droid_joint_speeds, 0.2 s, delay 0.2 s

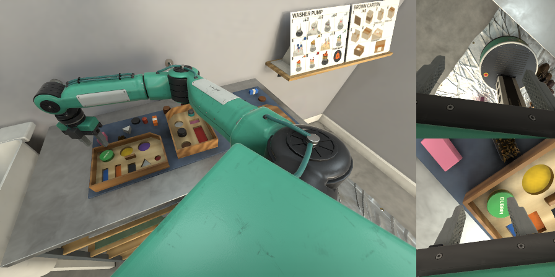R joints 82 19 -84 75 82 -92 108, 668 -72 93, 0 0 -100, -79 -62 0, 59. L joints 101 62 -69 116 110 -115 60, 447 306 345, 0 0 -100, 0 -100 0, 110. Torso joints 574. Base. Head -50 50. Camera 91 -68 566, 42 -48 -77, -76 -64 -1

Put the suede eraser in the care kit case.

[0.03, -0.19, 0.02, -0.67, -0.01, 0.03, -1.09, 0.46, 0.00, 0.00, 0.00, 0.00, 0.00, 0.00, 0.00, 0.00, 0.000, 0.000, 0.000, 0.00, 0.00, 0.00]
